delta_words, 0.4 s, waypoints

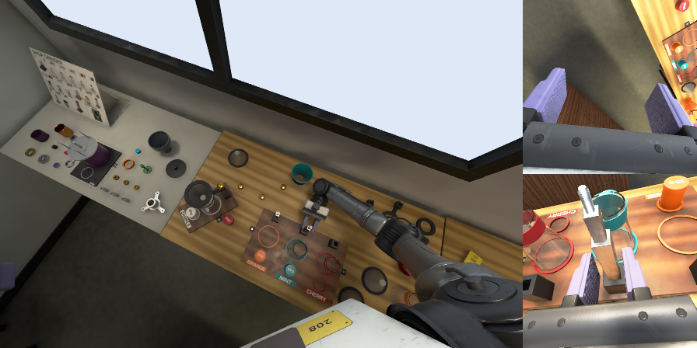R 195 864 100, -39 34 -86, -91 0 41, 29. L -438 340 -52, 0 100 0, 94 0 34, 94. Base. Head -20 69. Camera 962, 0 93 36, 100 0 0

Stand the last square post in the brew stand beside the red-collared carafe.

R right 35 up 9 away 49 tipaway 9 ccw 7 tipleft 3 open 13 L right 0 B500500500 E501500
